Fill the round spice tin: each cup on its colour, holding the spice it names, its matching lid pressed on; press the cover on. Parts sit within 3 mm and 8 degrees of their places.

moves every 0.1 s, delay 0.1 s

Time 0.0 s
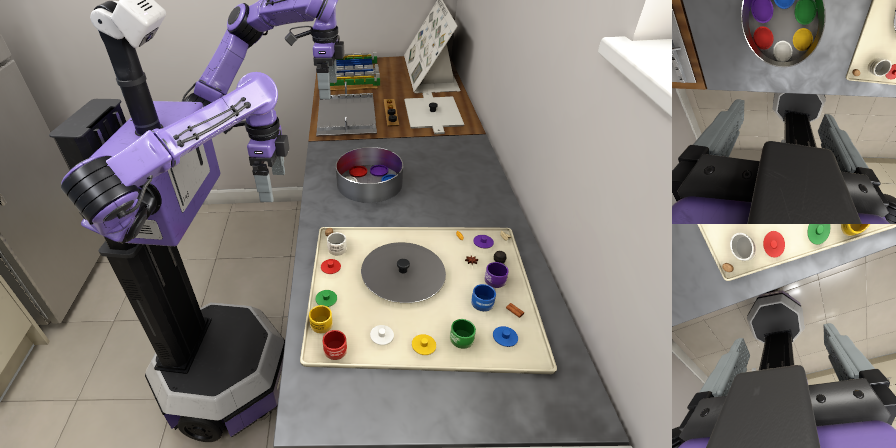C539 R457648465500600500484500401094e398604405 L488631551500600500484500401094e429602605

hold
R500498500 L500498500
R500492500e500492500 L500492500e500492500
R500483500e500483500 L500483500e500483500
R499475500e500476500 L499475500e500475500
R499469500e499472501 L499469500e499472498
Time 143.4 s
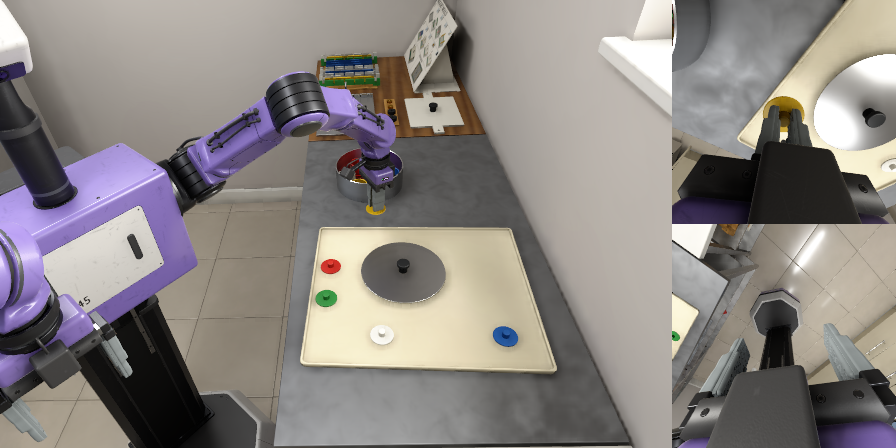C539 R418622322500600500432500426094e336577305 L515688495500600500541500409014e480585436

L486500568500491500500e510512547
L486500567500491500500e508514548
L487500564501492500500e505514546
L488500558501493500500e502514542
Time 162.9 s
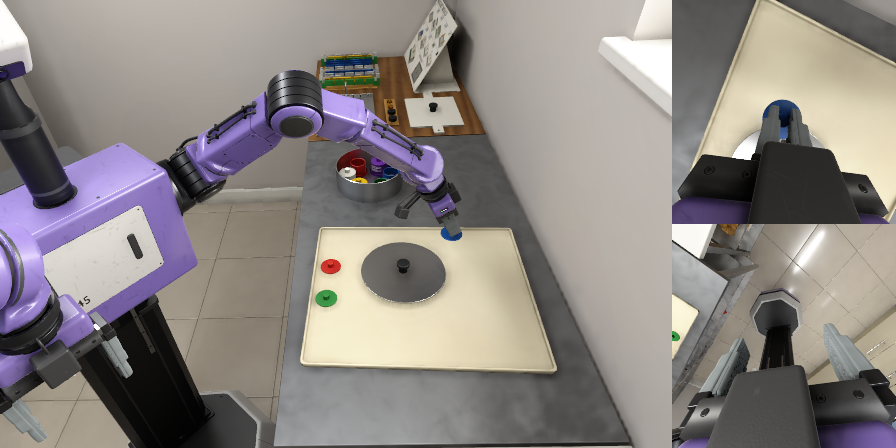C539 R418622322500600500432500426094e336577305 L560686467542590507517500401014e478584432

L479500564500495500500
L479500564500494500500e499496537
L480500564501494500500
L480500564501495500500
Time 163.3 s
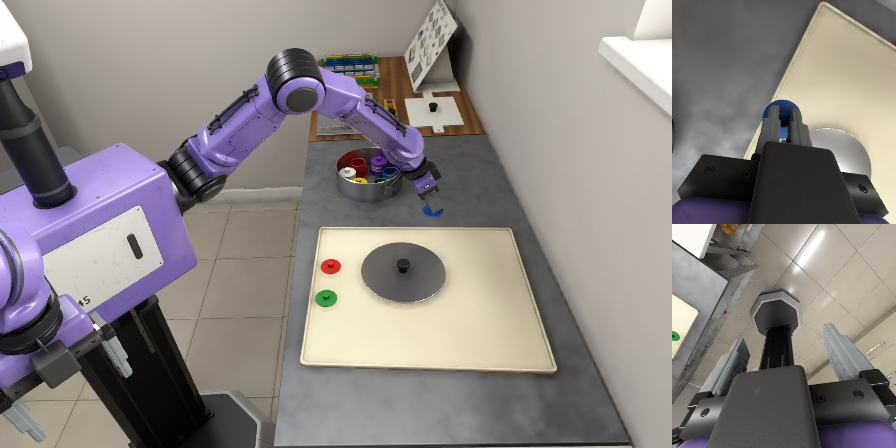C539 R418622322500600500432500426094e336577305 L553686490541591509523499403014e478581448

L480500564501495500500
L480500564500495500500
L480500564500494500500
L480500564500495500500e498509532
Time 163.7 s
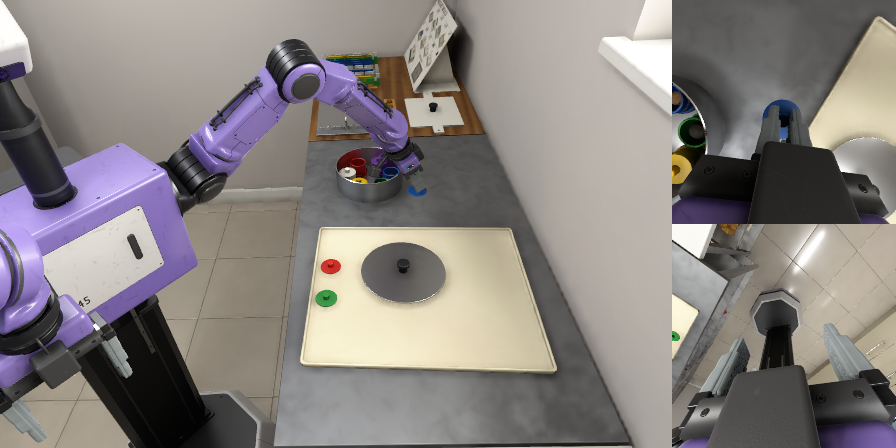C539 R418622322500600500432500426094e336577305 L546686513541591512529500404014e477581461

L479500564500495500500
L479499564501495500500
L480499562501495500500
L482500556501495500500e499516525
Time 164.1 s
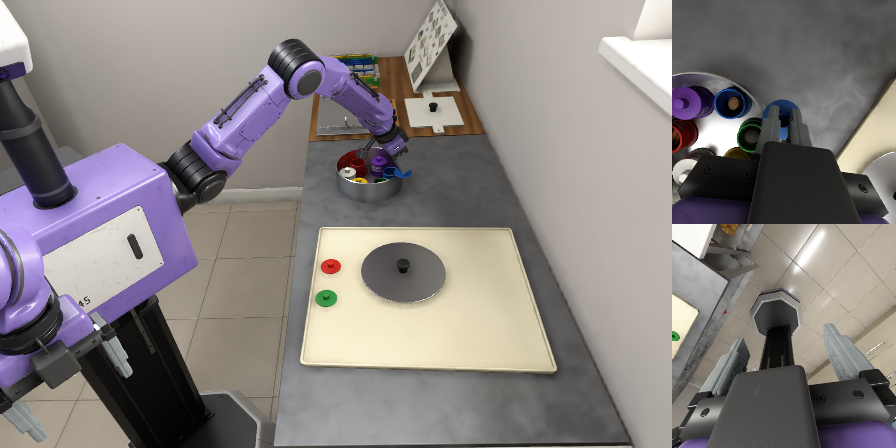C539 R418622322500600500432500426094e336577305 L539686536540591514535500406014e476585473

L485500547500496500500e503518518
L490500533500497500500e504515511
L493499520
L496500510
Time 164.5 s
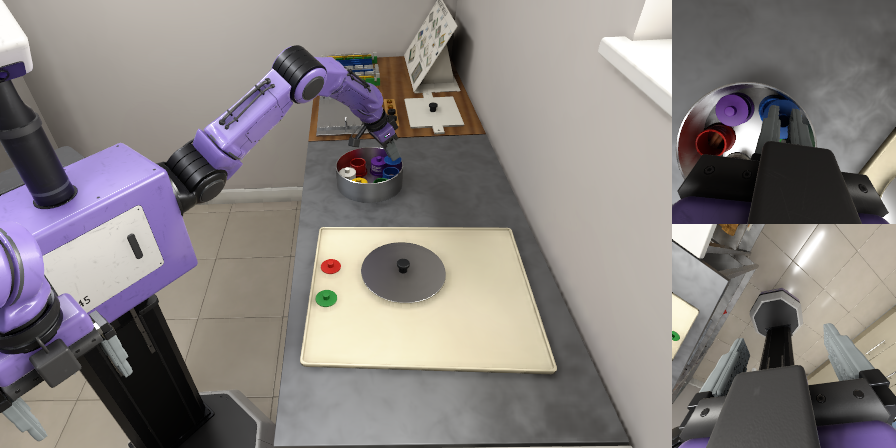C539 R418622323500600500432500426094e336577305 L534686551539591516539499408014e476591481

hold
hold
hold
hold
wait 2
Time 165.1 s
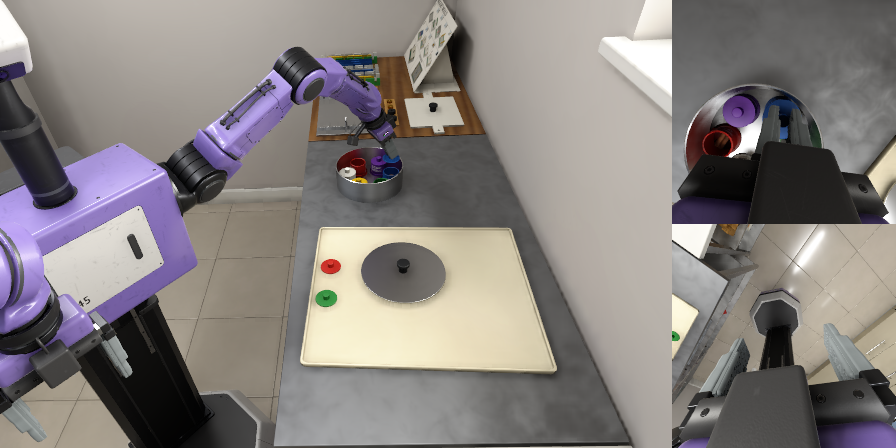C539 R418622322500600500432500426094e336577305 L533686553539591516539500408014e476592482

L500499499
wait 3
L500513500
L500524500
L500530500
